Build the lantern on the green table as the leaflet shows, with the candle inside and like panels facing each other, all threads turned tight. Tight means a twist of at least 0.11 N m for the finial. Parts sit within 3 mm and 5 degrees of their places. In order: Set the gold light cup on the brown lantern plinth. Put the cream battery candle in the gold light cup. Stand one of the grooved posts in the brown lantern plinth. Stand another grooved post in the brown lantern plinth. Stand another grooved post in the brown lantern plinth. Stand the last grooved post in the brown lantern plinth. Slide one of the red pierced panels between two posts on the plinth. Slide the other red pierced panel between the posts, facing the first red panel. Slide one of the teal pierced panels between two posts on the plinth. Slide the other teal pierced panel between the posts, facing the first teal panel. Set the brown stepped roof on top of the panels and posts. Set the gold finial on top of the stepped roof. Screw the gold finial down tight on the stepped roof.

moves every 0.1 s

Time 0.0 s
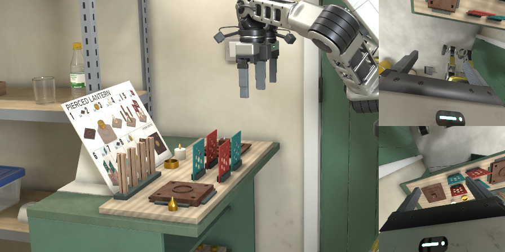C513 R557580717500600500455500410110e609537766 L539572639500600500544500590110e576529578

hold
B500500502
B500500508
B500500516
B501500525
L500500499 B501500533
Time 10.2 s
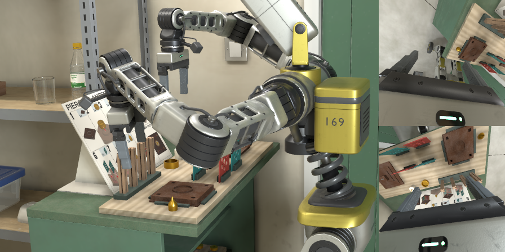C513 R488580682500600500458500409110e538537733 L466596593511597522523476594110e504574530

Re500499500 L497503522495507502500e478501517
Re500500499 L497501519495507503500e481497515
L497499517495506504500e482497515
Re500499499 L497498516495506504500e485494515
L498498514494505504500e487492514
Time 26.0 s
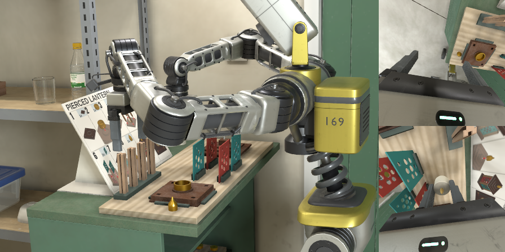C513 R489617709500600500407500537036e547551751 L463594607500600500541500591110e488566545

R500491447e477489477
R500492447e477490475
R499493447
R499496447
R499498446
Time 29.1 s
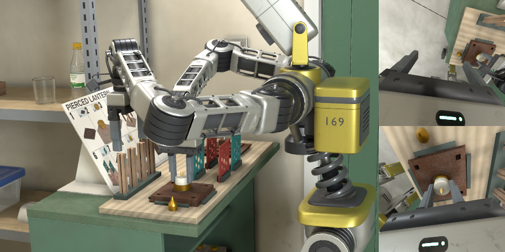C513 R491633653500600500407500537036e521556714 L463594607500600500541500591110e488566545

R500501500
hold
hold
R500501500500500500518
hold
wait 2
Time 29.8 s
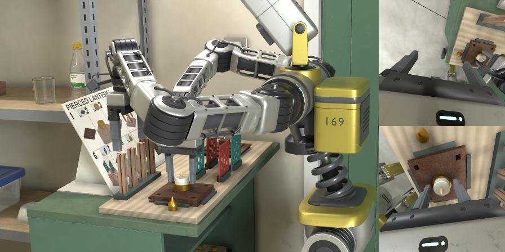C513 R491634653500600500407500537054e521556714 L463594607500600500541500591110e488566545

R500495500e501494498
R500488500
R503479504500500500497 L500500503500500500495
R508469513 L498502509
R514466524500500500496 L496504520500500500487
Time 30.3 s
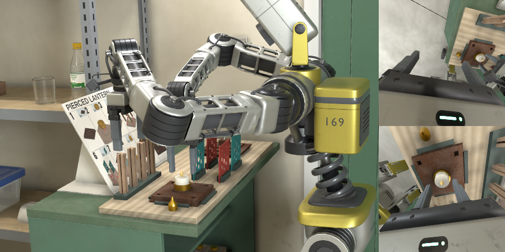C513 R492627654500600500407500537051e523550717 L462594608500600500541500591105e487566546

R522470535 L494507533500499500500
R526475542500500500496 L492509543500499500485
R527478544 L491510548500499500500e481490538
R528480545501500499496 L491511549500499500485e483490540
R528480545501500499500 L490510549e485493542
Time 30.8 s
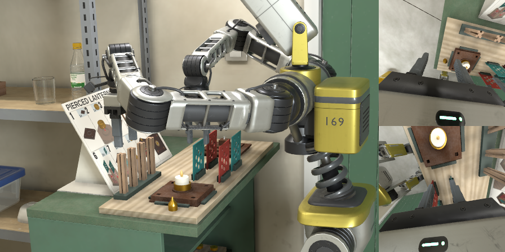C513 R504612677499600500407500537039e539542739 L457599630501600500540500592062e477564564

R528481545500500499497 L490511550500499501485
R528481545 L490511550501498501500
R528480545500500500496e550500528 L492513543501498500491
R528480545 L494515532
R525481541501500499497 L496514519
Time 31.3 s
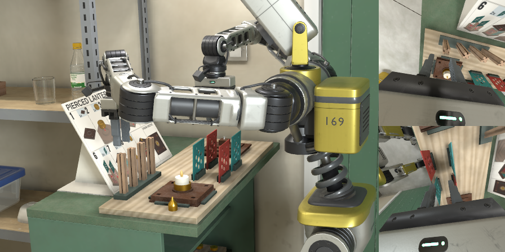C513 R518601701499600499407499537032e565542757 L452606653501600500538500593038e471564585

R521484534 L498513509
R515489526 L499509502
R511493517
R506496510 L500501500500500500497
R502498504
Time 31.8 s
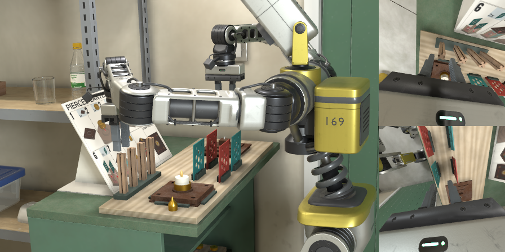C513 R526595714500600500407500537029e578546763 L451610656500600500538500593035e470566587

hold
hold
hold
hold
L499506499
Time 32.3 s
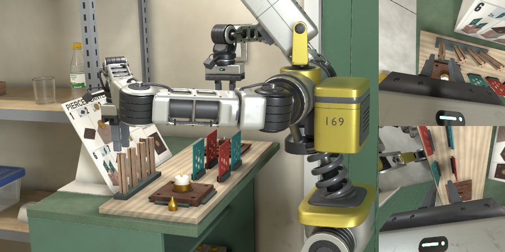C513 R526595714500600500407500538029e578546763 L451610656500600500538500593035e470566587

L499515499
L499525500
L500531500
L500532500
L500528500e499509498
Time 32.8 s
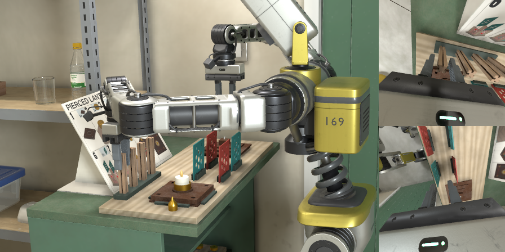C513 R526595714500600500407500538029e578546763 L451624655501600500538500593035e470572586

L500520500
L500513500
hold
L500502500
hold
L500500500500500500465
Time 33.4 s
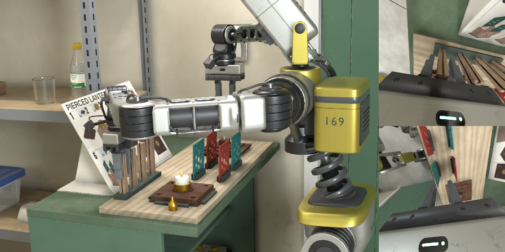C513 R526595714500600500407500538029e578546763 L451629655500600500538500593035e470574586

hold
hold
hold
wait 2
L500494500
L501487500
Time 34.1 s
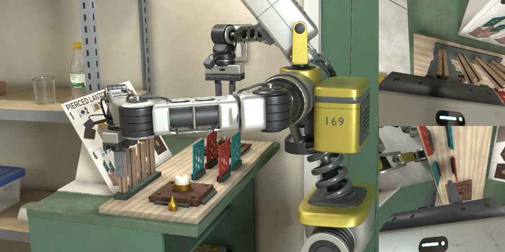C513 R525595714500600500407500538029e578546763 L451627655500600500538500593018e470574586

L506479498
L513475494
L526480488
L537488483
L544496480
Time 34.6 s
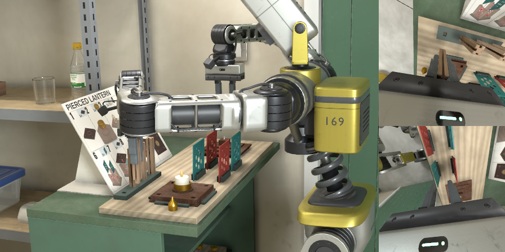C513 R526595714500600500407500538029e578546763 L464618650500600500538500593018e471570580

L546499479e504497478
L547501479
L547501479
L546502479
L544503480
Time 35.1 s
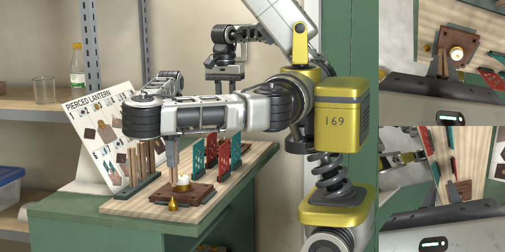C513 R526595714500600500407500538029e578546763 L488618640500600500538500593018e474570570

L536506484
L526509488
L515511493
L507510497
L502506500
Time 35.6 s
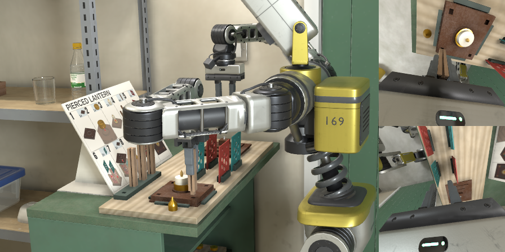C513 R526595714500600500407500538029e578546763 L498623636500600500538500593018e474572568

hold
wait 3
L499501500
L499502500
L500504500
L500505500
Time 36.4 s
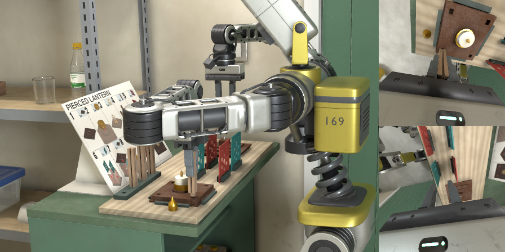C513 R526595714500600500407500538029e578546763 L498624636501600500538500593018e474573568

L500505500e499500500
L500505500e500499500
L500505500
L500505500
L500505500
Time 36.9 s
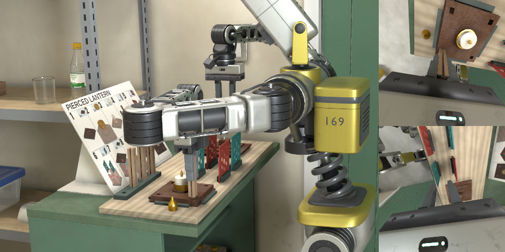C513 R526595714500600500407500538029e578546763 L498627636501600500538500593018e474573568

L500504500
hold
hold
L500501500500500500516
hold
